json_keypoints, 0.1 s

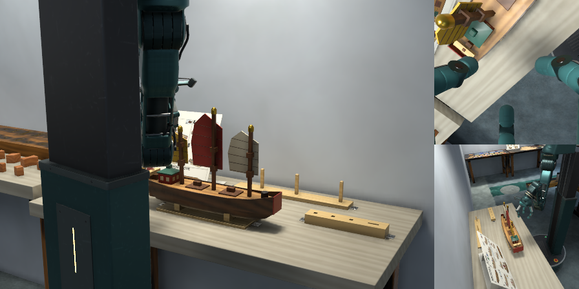R 331 256 1041, 16 11 -98, -92 -34 -19, 68, tips 0 -42 152, 37 21 153, -37 21 152. Base. Camera -812 -935 1377, 74 63 -24, 65 -76 0
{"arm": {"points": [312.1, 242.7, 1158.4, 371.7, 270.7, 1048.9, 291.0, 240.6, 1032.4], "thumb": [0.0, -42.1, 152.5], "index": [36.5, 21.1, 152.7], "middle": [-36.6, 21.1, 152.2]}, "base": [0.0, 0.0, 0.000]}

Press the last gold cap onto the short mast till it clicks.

{"arm": {"points": [344.5, 254.5, 1161.1, 390.1, 274.7, 1047.2, 328.8, 254.2, 1037.7], "thumb": [0.0, -30.1, 152.5], "index": [25.5, 15.1, 152.7], "middle": [-26.6, 15.1, 152.2]}, "base": [0.2, 0.0, 0.000]}
